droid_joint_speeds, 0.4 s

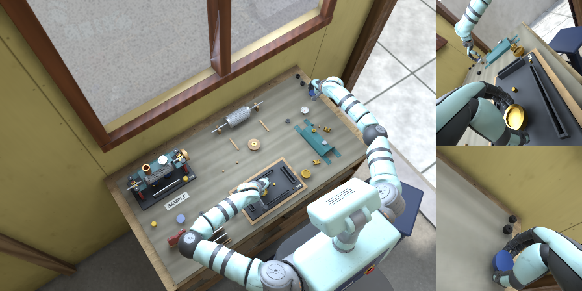R joints 61 56 -42 45 75 -57 35, 679 -488 29, 0 0 -100, 96 -29 0, 30, tips 13 18 105, 20 61 106, 5 60 105. L joints 76 51 -77 120 77 -55 37, 411 14 51, -3 -1 -100, -37 93 0, 48, tips 13 -9 105, 20 -69 106, 5 -69 106. Torso joints 207. Base. Camera 45 435 1609, 37 -22 -90, -55 -83 -3

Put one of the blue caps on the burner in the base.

[-0.08, 0.29, 0.06, 0.70, 0.11, -0.34, 0.32, 0.82, 0.000, 0.004, -0.001, 0.000, -0.003, -0.001, 0.000, 0.000, 0.000, 0.20, 0.16, 0.08, 0.15, 0.24, -0.10, 0.12, 0.40, 0.000, 0.000, 0.000, 0.000, 0.000, 0.000, 0.000, 0.000, 0.000, 0.000, 0.000, 0.000, 0.000]
